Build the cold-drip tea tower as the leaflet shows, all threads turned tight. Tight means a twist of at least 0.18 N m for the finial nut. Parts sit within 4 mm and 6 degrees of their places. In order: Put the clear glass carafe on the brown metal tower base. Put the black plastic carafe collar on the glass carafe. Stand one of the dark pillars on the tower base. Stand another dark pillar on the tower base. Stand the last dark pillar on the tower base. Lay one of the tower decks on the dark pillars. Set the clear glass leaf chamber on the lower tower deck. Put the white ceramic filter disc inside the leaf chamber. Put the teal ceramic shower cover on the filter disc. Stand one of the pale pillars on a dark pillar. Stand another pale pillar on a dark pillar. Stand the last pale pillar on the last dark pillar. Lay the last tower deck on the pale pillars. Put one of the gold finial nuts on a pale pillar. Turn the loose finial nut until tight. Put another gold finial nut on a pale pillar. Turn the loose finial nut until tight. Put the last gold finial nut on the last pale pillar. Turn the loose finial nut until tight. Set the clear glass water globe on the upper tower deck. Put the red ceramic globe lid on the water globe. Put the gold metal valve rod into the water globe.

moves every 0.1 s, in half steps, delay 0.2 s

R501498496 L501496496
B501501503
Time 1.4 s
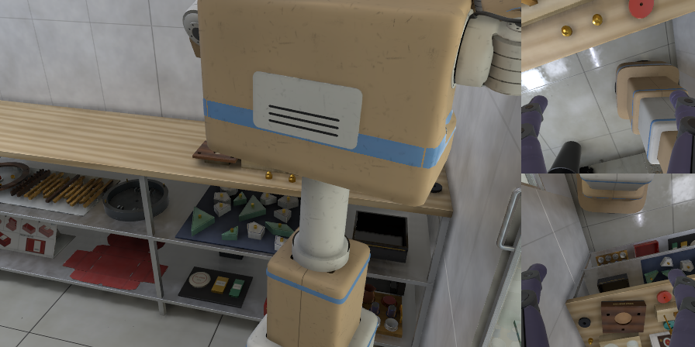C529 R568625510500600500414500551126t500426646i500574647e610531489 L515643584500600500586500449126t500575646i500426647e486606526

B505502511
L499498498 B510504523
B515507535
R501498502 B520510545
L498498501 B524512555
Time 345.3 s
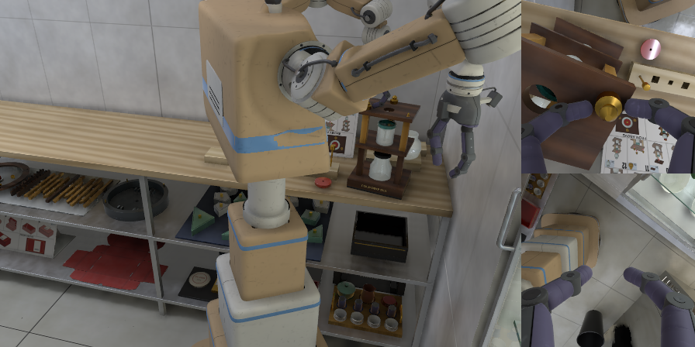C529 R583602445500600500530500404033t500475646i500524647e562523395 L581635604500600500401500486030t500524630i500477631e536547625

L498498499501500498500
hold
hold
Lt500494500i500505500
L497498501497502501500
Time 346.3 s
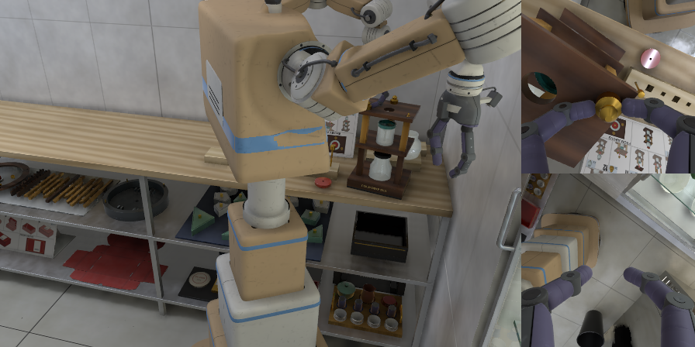C529 R583602445500600500530500404033t500475646i500524647e562523395 L581636604500600500401500486023t500521631i500481631e536547625

L498498499500590500500i500507497
L496496498500606500500t500494498i500508497
L496496498499606497500t500494498e503482490
L496498498498608499500
L496496498500610500500
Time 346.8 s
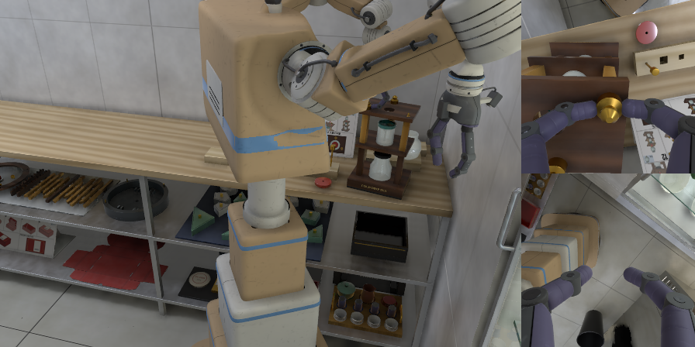C529 R583602445500600500530500404033t500475646i500524647e562523395 L581636604500600500418500557021t500520630i500483630e536543624

L496496500501608498500e505500494
L496498500500608500500
L496498500500608500500e503506499
L497496501500608500500
L496498500500608500500e502506501
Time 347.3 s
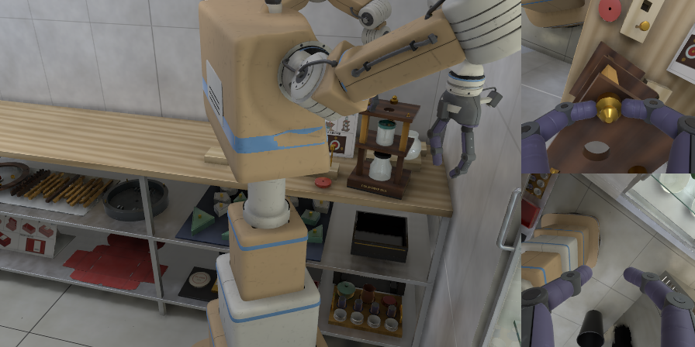C529 R583602445500600500530500404033t500475646i500524647e562523395 L581636604500600500502500600021t500519630i500483630e536541623

L497496501498610499500
L496498500498610499500e500500500
L497496501501602498500
L497498501501566498500
L497496501500524500500
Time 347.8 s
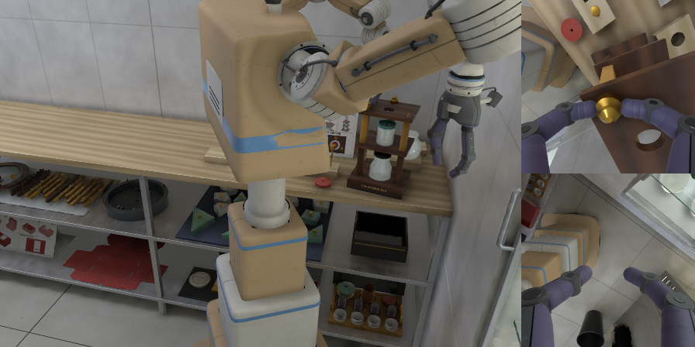C529 R583602445500600500530500404033t500475646i500524647e562523395 L581636604500600500583500555020t500519630i500483630e536541623

hold
hold
L496498498501500498500t500492496i500512494
L497498496501504498500t500486492i500521487
L497498496500518500500t500480487i500529479
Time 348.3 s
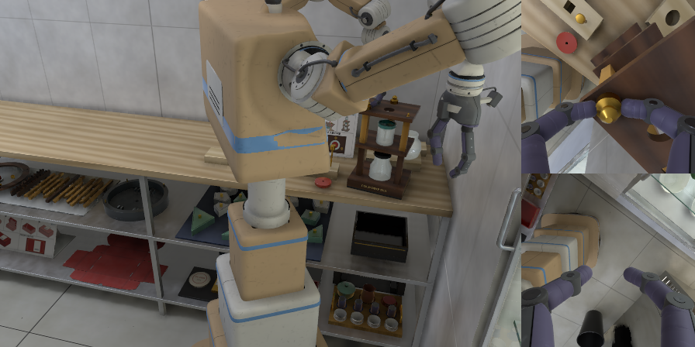C529 R583602445500600500530500404033t500475646i500524647e562523395 L581636604500600500589500546020t500519630i500483630e536541623

L496496498500530500500t500480487i500529479e504510500
L496496498500534500500t500479487i500530479
L497496501500534500500i500530478
L498496499501534498500
L498496499501534498500
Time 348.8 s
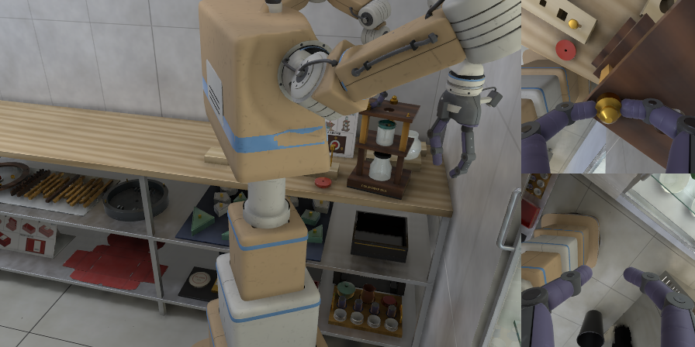C529 R583602445500600500530500404033t500475646i500524647e562523395 L581636604500600500597500524019t500518630i500483630e536541623

L496496500500534500500
L497496501500534500500
L497496501500532500500
L496496500500532500500e502508501
L496496498501532498500
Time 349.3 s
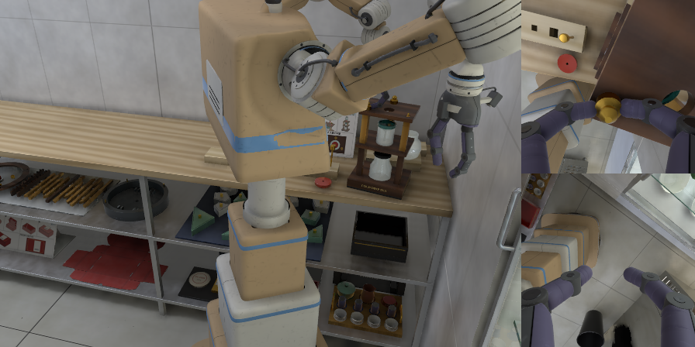C529 R583602445500600500530500404033t500475646i500524647e562523395 L581636604500600500600500494019t500518630i500483630e536540623

L498496499501532498500e501510503
L497496501500532500500
L497498501500534500500
L497496501500534500500
L498496499500532500500
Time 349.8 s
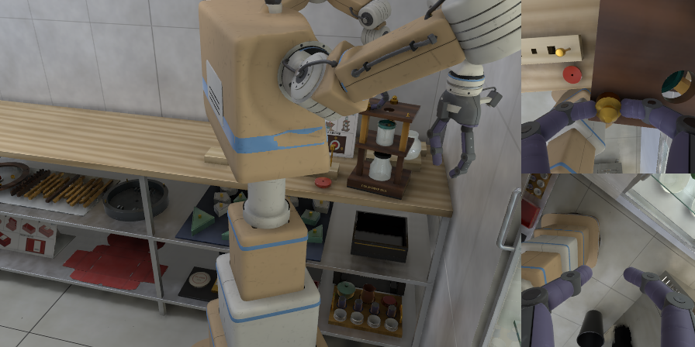C529 R583602445500600500530500404033t500475646i500524647e562523395 L581636604500600500594500465019t500518630i500483630e536542623

L498496499500532500500
L497496501501532498500e501508503
L496496500499526497500
L496498498498516499500
L498496499500512500500
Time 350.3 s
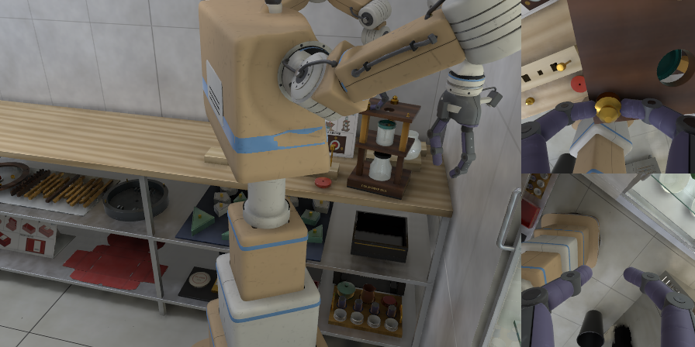C529 R583602445500600500530500404033t500475646i500524647e562523395 L581636604500600500581500441019t500518630i500483630e536542624

L498496499500512500500
L498498499500496500500
hold
hold
hold
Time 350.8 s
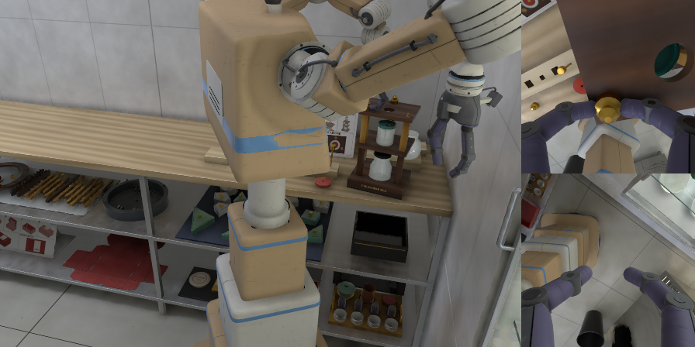C529 R583602445500600500530500404033t500475646i500524647e562523395 L581636604500600500580500440019t500518630i500483630e536542623

hold
Lt500489494i500518491
Lt500499500i500501500
Lt500502500i500498500
Lt500504500i500496500
Lt500510500i500490500
Lt500511500i500490500
Lt500507500i500493500
L496496500t500501500
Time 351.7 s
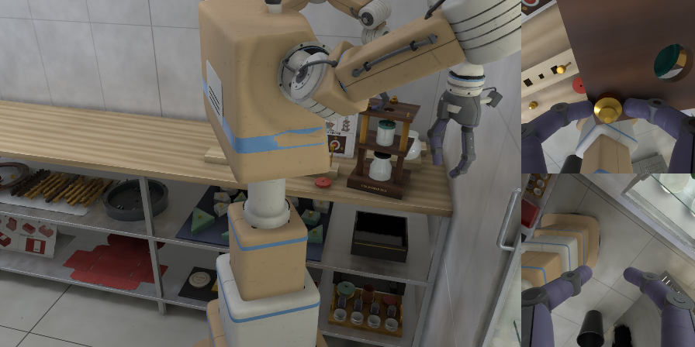C529 R583602445500600500530500404033t500475646i500524647e562523395 L581636604500600500580500439037t500527631i500474631e536542623

hold
hold
L497498501
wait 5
L497484501
L497462501
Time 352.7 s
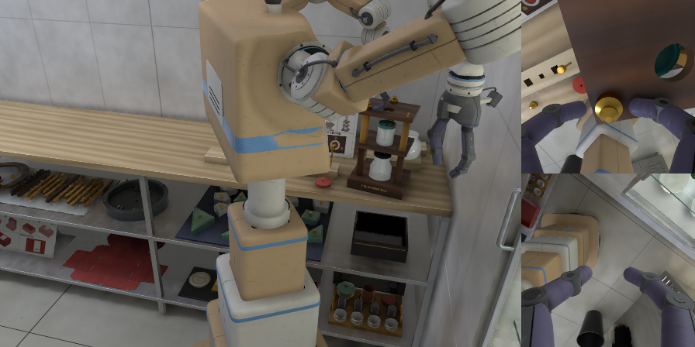C529 R583602445500600500530500404033t500475646i500524647e562523395 L581636604500600500580500439041t500528631i500472631e536542624

L495442497
L491432495
L476438490
L451462482500498500500
L424486472500496500500
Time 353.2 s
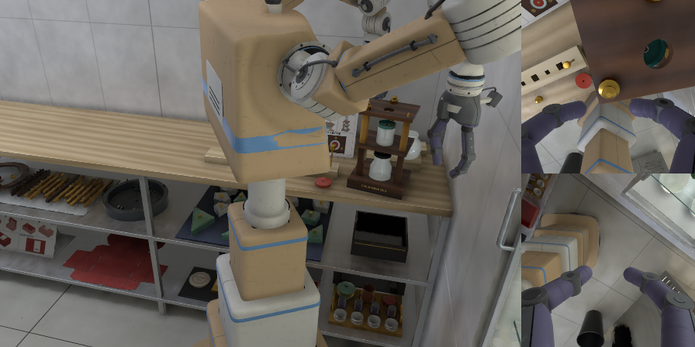C529 R583602445500600500530500404033t500475646i500524647e562523395 L579623603500600500580500440041t500528631i500472631e532535624

L406500465500496500500
L407524466499494502500e476508526
L423554470499494502500e495528518
L447584477499494502500e514548512
L474600489497496501500e525562504
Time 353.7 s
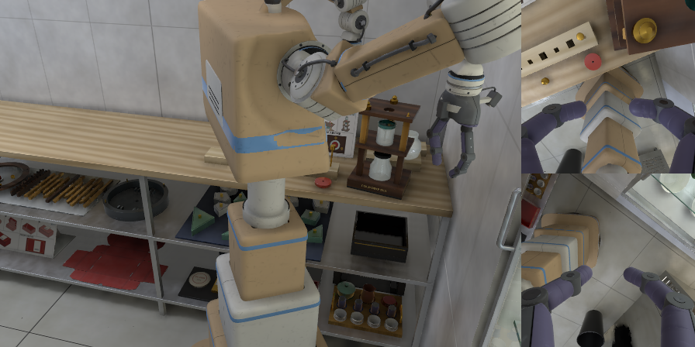C529 R582601445500600500529500404033t500475646i500524647e562523395 L558627595501600501582500443041t500528631i500471631e525536631

L490606497497496501500
L496608500500496500500
L497610501501494498500
L498608499
L497606501499496497500e511588492
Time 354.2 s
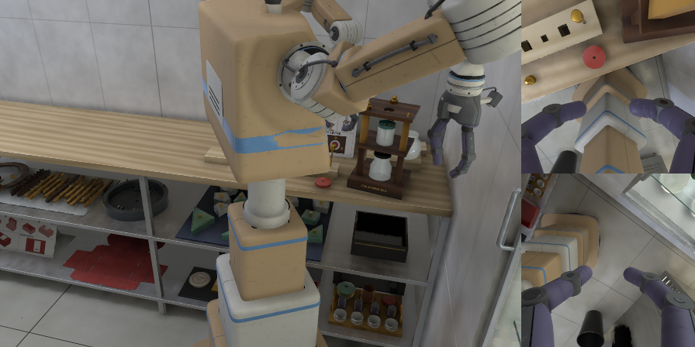C529 R583602445500600500530500404033t500475646i500524647e562523395 L555655594500600500585500447041t500528631i500471631e532554631

L497602501499496497500e504588493
L499586502499496497500e504570488
L499560502
L497536501501498498500
L498514499
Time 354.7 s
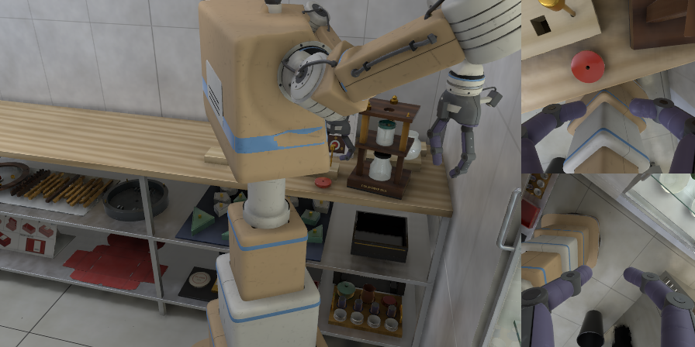C529 R583602445500600500530500404033t500475646i500524647e562523395 L556679594500600500586500449041t500528631i500471631e534572628

hold
hold
hold
B497502505
B489508518
B478516536
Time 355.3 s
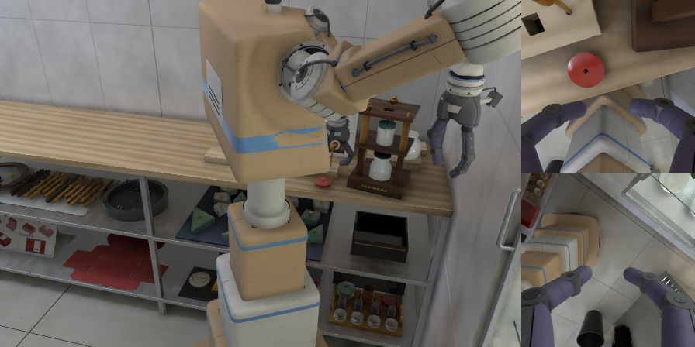C529 R583602445500600500530500404033t500475646i500524647e562523395 L555681594501600500586500450041t500528631i500471631e533574628

L491496504498500499500 B468523551
B462527560
B460528562
B465525556
B473520543
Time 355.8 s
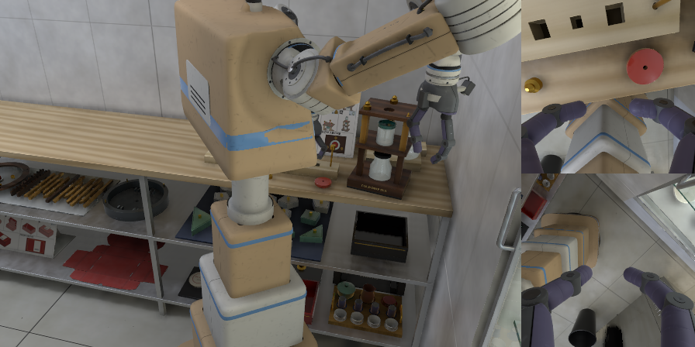C529 R574601465500600500544500410033t500475646i500524647e562523415 L524681608501600500593499464041t500528631i500471631e492574639

B484512526
hold
hold
hold
hold
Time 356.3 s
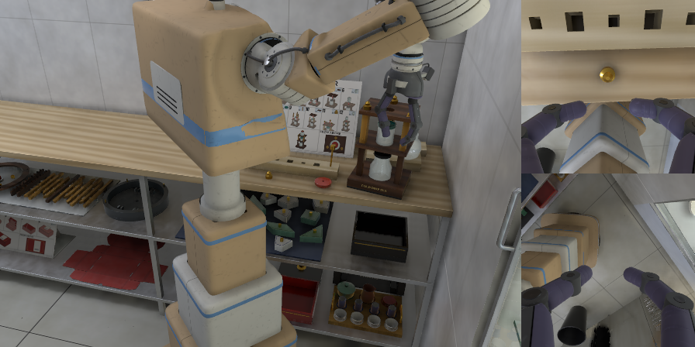C529 R568602477500600500554500416033t500475646i500524647e562524424 L502681614501600500597499474041t500528631i500471631e473574641

L492498500
hold
hold
hold
L497516500500482500500
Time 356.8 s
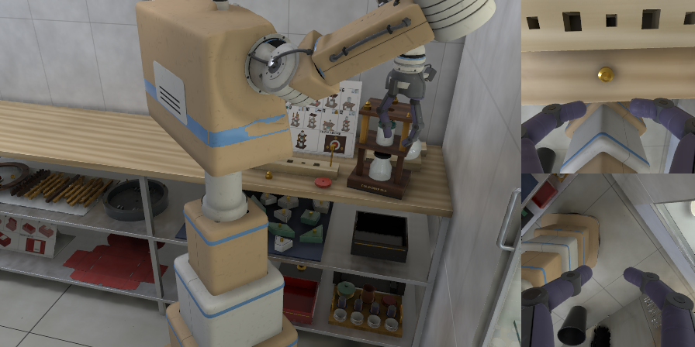C529 R567601477500600500554500416033t500475646i500524647e561523424 L502681614501600500597499474041t500528631i500471631e472574641

L494532500500464500500
L493534499500462500500
L494526500500470500500
L497514500500482500500
hold
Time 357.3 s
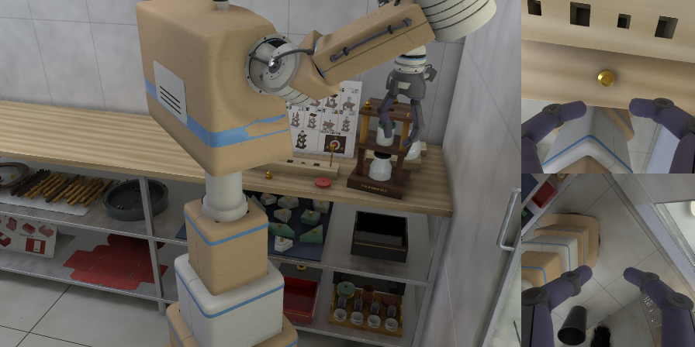C529 R568602477500600500554500416033t500475646i500524647e561523424 L502687614500600500600500496041t500528631i500471631e472579640

L499498499
hold
L497502500t500497500i500504500
L497524500t500494498i500507498
L497548500t500497500i500504500
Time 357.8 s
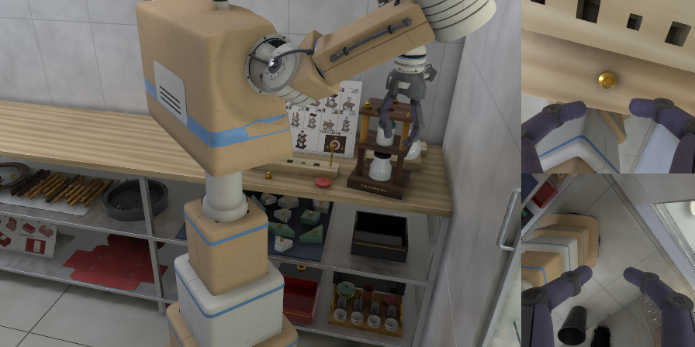C529 R568602477500600500554500416033t500475646i500524647e561523424 L502689614500600500600500501040t500528631i500472631e472580640

L496562499t500494498i500508497
L496564499t500502500i500500501
L497554500t500501500i500498501
L497542500t500503501
L497520500501500499500
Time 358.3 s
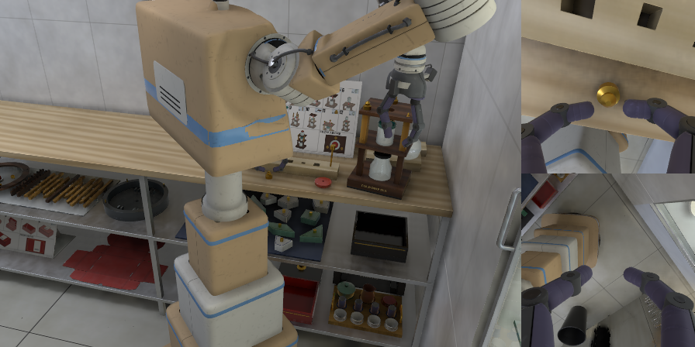C529 R568602477500600500554500416033t500475646i500524647e561523424 L502704614500600500600500501030t500524629i500478630e474591635

L497506500i500499500
hold
hold
Lt500494500i500505500
hold
Li500505500
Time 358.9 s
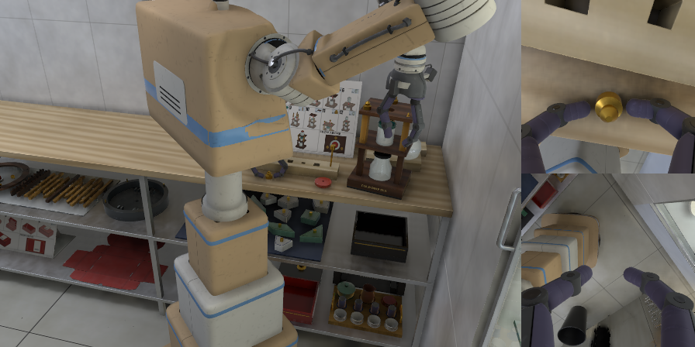C529 R568602477500600500554500416033t500475646i500524647e561523424 L502707614500600500600500501032t500524630i500476631e474593634

Li500505500
Lt500503500i500501500
Lt500501499i500503498
Lt500498498i500505497
Lt500496498i500508496
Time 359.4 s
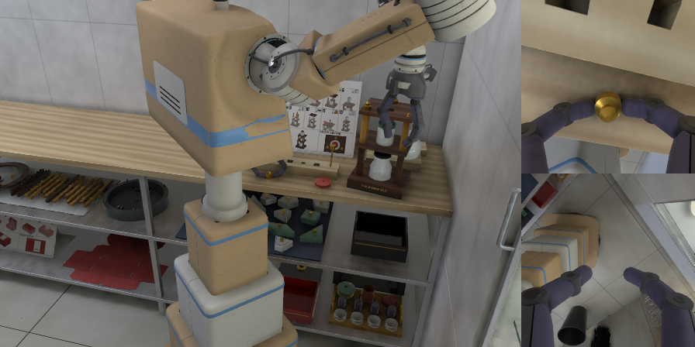C529 R568602477500600500554500416033t500475646i500524647e561523424 L502706614500600500600500501025t500522630i500481631e474593634

L499494499i500506497
L499472501500494500500t500495498i500507497
L497448506500484500500i500507498
L499440513500466500500
L501444520500446500500t500495498e488468522
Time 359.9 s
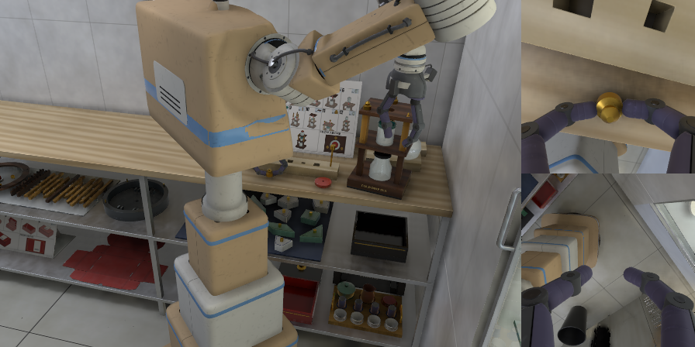C529 R568602477500600500554500416033t500475646i500524647e561523424 L502701614500600500600500506021t500520629i500483629e472589636

L501446528500428500500
L501444531499416501500
L501442534499408501500
L501442534500406500500
L503442535500406500500
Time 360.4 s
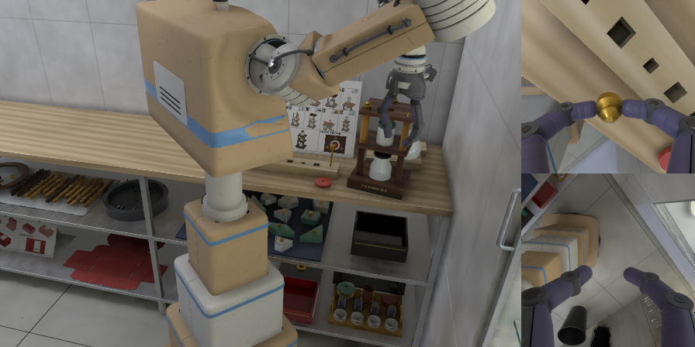C529 R568602477500600500554500416033t500475646i500524647e561523424 L502687622500600500576500565021t500520629i500483630e466582642

L503442535500406500500
L503442535500406500500
L501442534500408500500e488472510
L501442534499406501500
L501442534499406501500
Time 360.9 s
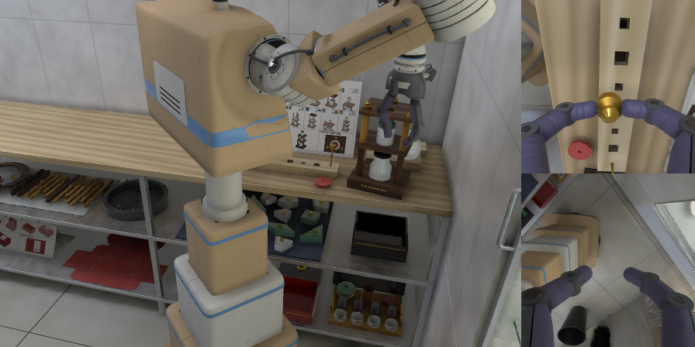C529 R568602477500600500554500416033t500475646i500524647e561523424 L504673631501600500502500600021t500520629i500483630e459576646

L503442535500406500500e495472506
L503440535500404500500e497462506
L501442534500406500500e503452506
L501442534500406500500e502448504
Re502500504 L501440534500406500500e504442501
